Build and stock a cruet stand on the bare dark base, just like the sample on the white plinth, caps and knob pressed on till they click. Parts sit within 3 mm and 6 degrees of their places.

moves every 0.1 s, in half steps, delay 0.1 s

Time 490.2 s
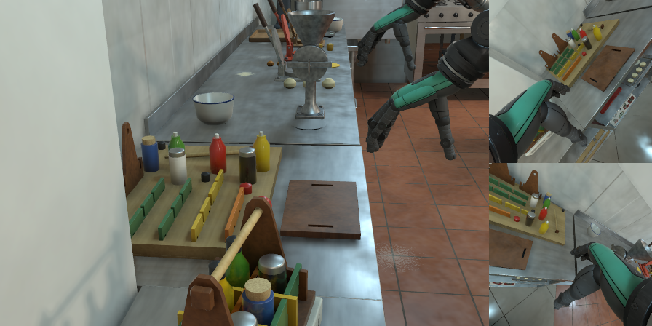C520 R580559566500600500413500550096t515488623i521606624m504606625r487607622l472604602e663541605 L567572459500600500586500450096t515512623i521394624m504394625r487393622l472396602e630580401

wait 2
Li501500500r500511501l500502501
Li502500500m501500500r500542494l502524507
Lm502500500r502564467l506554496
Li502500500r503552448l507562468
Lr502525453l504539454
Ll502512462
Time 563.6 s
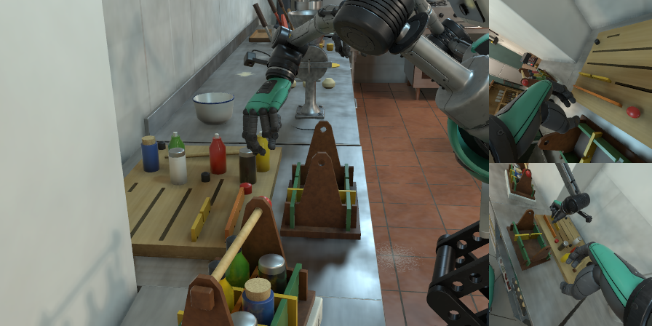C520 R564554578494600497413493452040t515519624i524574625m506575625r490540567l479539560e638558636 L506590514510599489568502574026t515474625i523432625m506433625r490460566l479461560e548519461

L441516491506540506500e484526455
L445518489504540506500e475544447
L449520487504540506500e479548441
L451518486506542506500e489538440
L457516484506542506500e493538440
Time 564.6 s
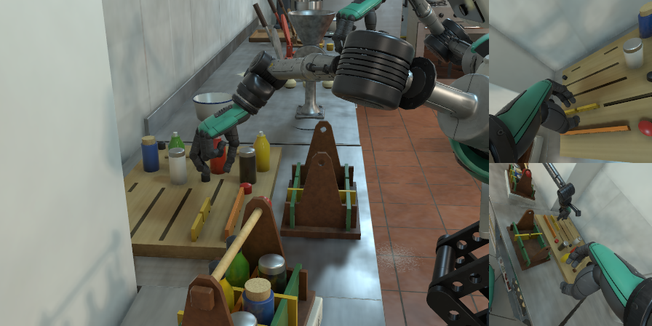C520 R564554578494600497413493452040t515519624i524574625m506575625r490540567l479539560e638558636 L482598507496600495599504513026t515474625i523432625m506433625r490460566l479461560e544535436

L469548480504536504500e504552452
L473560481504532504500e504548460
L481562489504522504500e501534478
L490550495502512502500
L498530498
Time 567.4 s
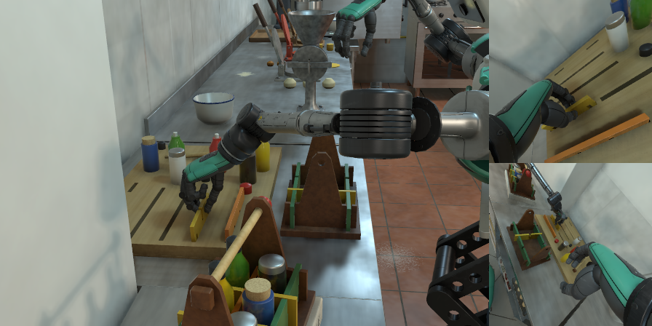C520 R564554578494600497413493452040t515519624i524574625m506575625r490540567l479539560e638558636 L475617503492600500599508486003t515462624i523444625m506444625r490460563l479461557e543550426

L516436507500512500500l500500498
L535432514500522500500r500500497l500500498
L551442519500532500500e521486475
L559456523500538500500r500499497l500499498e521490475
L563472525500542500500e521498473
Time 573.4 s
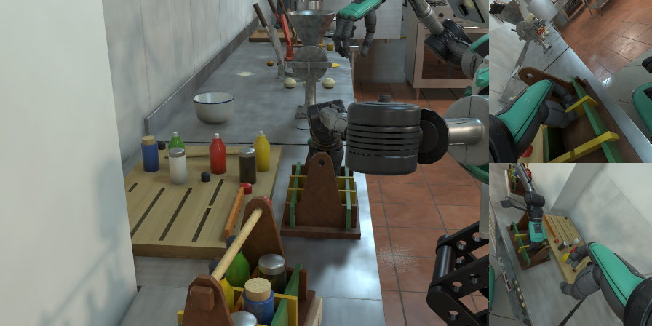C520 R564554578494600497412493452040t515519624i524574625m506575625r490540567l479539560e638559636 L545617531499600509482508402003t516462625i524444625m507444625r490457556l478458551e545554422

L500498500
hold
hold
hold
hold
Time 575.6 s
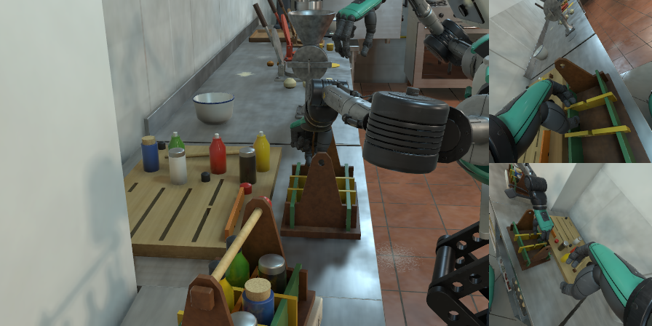C520 R564554578494600497412493452040t515519624i524574625m506575625r490540567l479539560e638559636 L534605525494600506515506401027t515474624i524433625m506433626r490460564l478460557e551550415

L457498476496462502500
L457498476496462504500
L457500476498460504500l501500501
L455500476498460504500
L455502476496462504500e498494502
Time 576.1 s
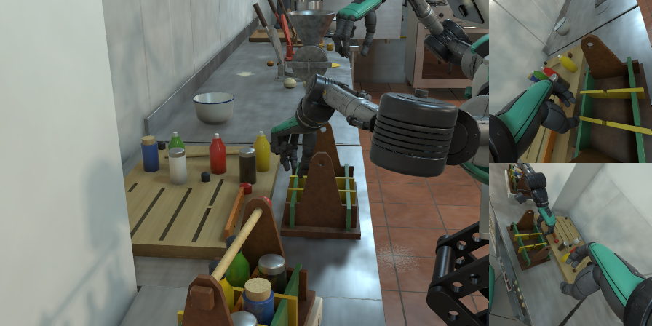C520 R564554578494600497413493452040t515519624i524574625m506575625r490540567l479539560e638559636 L523604519491600501546505412026t515474624i524433625m506433626r490460566l478461559e552550413

L457502476496462502500e496490506
L457502478496462504500e494488508
L457502478498462504500
L455504478498462504500
L455504476498460502500
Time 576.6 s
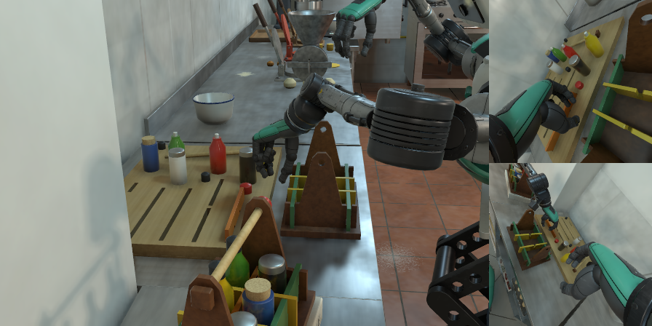C520 R564554578494600497413493452040t515519624i524574625m506575625r490540567l479539560e638559636 L512605513489599496573505431026t515474624i524433625m506433626r490460566l479461559e551548415

L457506476496460502500
L457506476496462504500
L457510476496462504500
L455514476498462502500e485490525
L457516478498464502500
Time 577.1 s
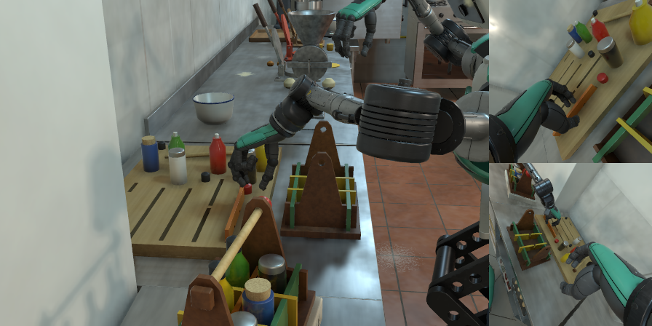C520 R564554578494600497413493452040t515519624i524574625m506575625r490540567l479539560e638559636 L501607507489599490591506459026t515474624i524433625m506433626r490460566l479461559e548548419

L461518480496468504500
L471524485496474502500
L482528491498482502500
L492520494
L498508498
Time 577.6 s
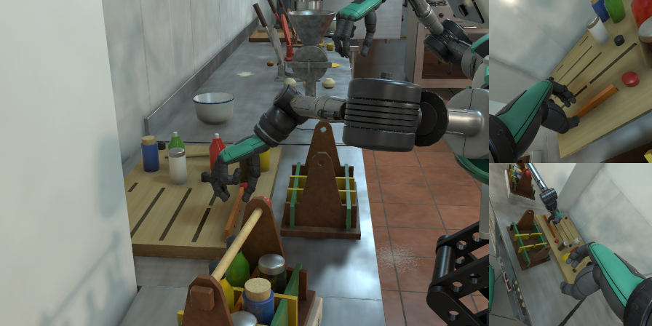C520 R564554578494600497413493452040t515519624i524574625m506575625r490540567l479539560e638559636 L492612503491598485598507484026t515474624i524433625m506433626r490460566l479461559e545547425

L500500500500500500500
hold
hold
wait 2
L502512500t500495500i500504500m500506500
L502526500
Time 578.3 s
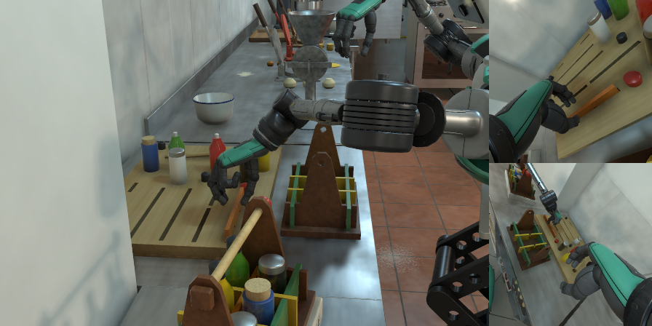C520 R564554578494600497413493452040t515519624i524574625m506575625r490540567l479539560e638559636 L492613503490598485599507485026t515473624i524433625m506433626r490460566l479461559e544547425

L502534500t500495500i500505500m500506500
L500530500t500495500i500505500m500506500
L500518500t500496500i500505500m500506500
Lt500496500i500505500m500506500
Lt500495500i500505500m500506500
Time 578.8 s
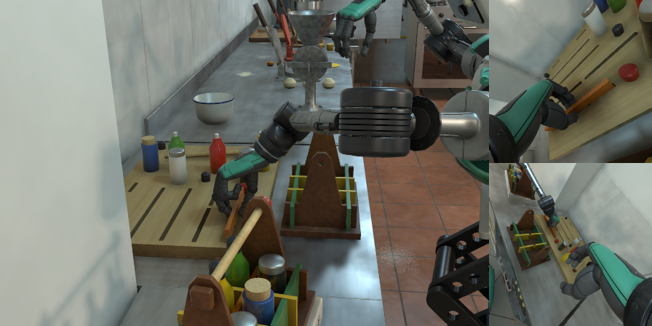C520 R564554578494600497413493452040t515519624i524574625m506575625r490540567l479539560e638559636 L492620503490598485599507484009t515466624i524440625m506443626r490460566l479461559e543550426

Lt500495500i500505500m500506499
Lt500500499i500505500m500501499
Lt500500499i500506500
Lt500492498i499502499m500505498
L500498500t501485496i498504498m499508497r500500498l500500498
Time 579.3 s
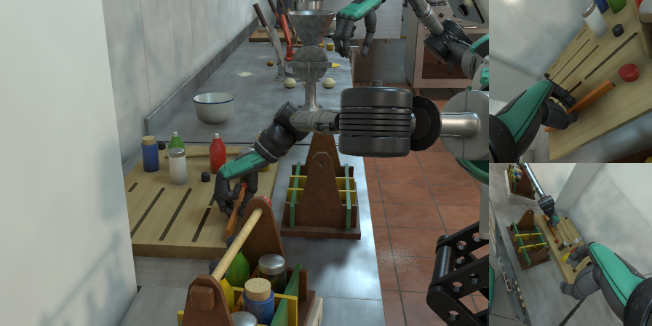C520 R564554578494600497413493452040t515519624i524574625m506575625r490540567l479539560e638559636 L492620503490598485599507484006t515466625i525446626m506445626r490460566l479461559e543550426

L502486500t502479493i497507496m499510496r500500497
L500472500t502480493m499510495l501500497
L500458500r500500497e508482494
L502446500m499511495r500500497l501499498e510476493
L508428504500498500500i499508497l500500498e510472497
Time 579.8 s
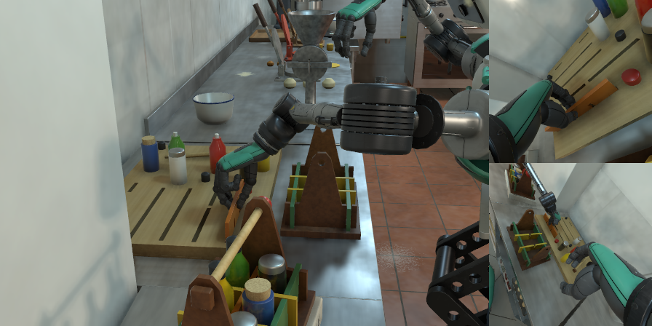C520 R564554578494600497413493452040t515519624i524574625m506575625r490540567l479539560e638559636 L492614503490598485599507484003t515463625i523445625m507446626r490460562l479460556e544548425

L516412507500494498500r500500497l500500498e508472502
L533400514500490498500e508462508
L549396522500484500500r500499497l500499498e505452524
L566402529498480500500e502448534
L574408534498476500500e500446546
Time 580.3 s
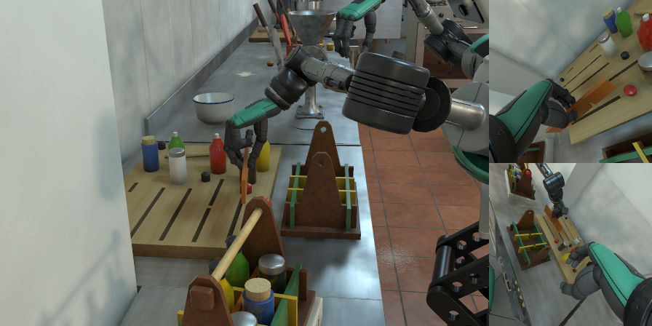C520 R564554578494600497413493452040t515519624i524574625m506575625r490540567l479539560e638559636 L499591506492599485599507493003t515463625i524445625m506446626r490460558l479460553e546540426

L582418538500472498500m500510495r499499498l500499498e501444556
L588430542500470498500e501446564
L594444545500468500500e510434576
L603462547498466500500t501481493r500498499e528418585
L607486547498464498500e535420592
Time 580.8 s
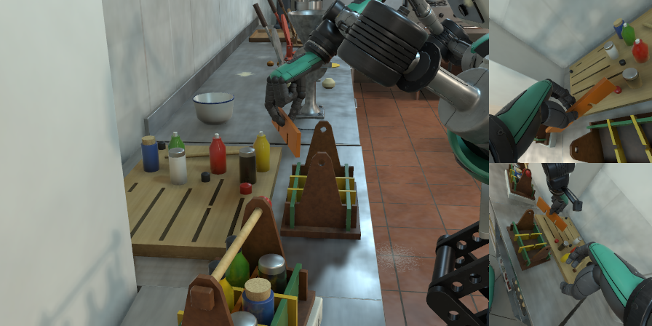C520 R564554578494600497413493452040t515519624i524574625m506575625r490540567l479539560e638559636 L520574516495599484598508517003t515463625i524445625m507446626r490459556l478458551e547526440

L600514545498464498500e535436592
L570556534500474498500e522462577
L537592518500484498500e501494558
L512610505e480520541
L502606502e474530535
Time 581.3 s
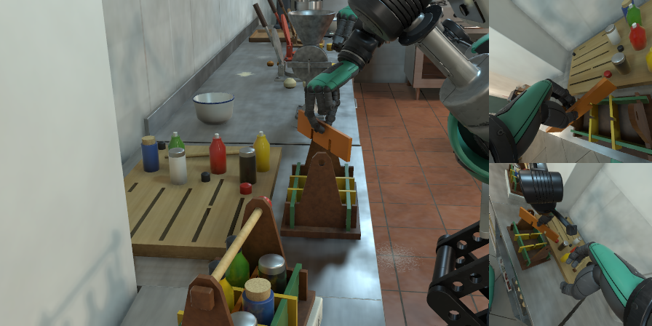C520 R564554578494600497413493452040t515519624i524574625m506575625r490540567l479539560e638559636 L539585523499598482592507538003t515463625i524445625m507446626r490457556l478458551e554513459

L500586500
L502560500
L502532500
hold
hold
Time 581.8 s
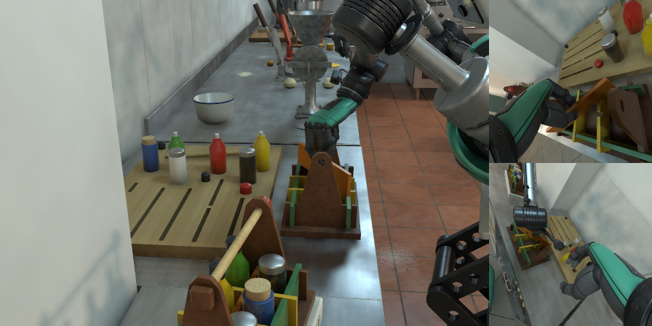C520 R564554578494600497413493452040t515519624i524574625m506575625r490540567l479539560e638559636 L539602523500598482592507538003t515463625i524445625m507446626r490457556l478458551e549519466

hold
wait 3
L500498500500506500500
L500500500500514498500
L500500500500524498500
L500502500500530496500
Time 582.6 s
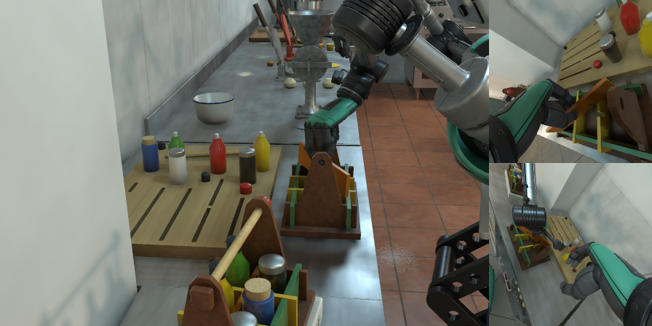C520 R564554578494600497413493452040t515519624i524574625m506575625r490540567l479539560e638559636 L539602523500598482594506534003t515463625i524445625m507446626r490457556l478458551e549519464

L498500500498534496500
L500502500498536496500
L500500500500538498500e502498468
L502500500500538500500
L502500500500536500500
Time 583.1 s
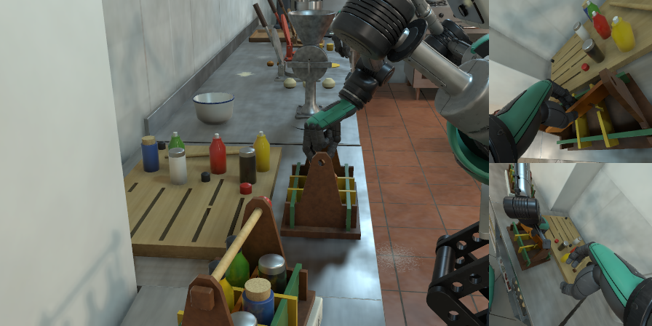C520 R564554578494600497413493452040t515519624i524574625m506575625r490540567l479539560e638559636 L538602524498598482600504506003t515463625i524445625m507446626r490457556l478458551e548520457

L502502498500532500500
L500500498502524500500
L500500500502518500500
L502500500500510500500
hold
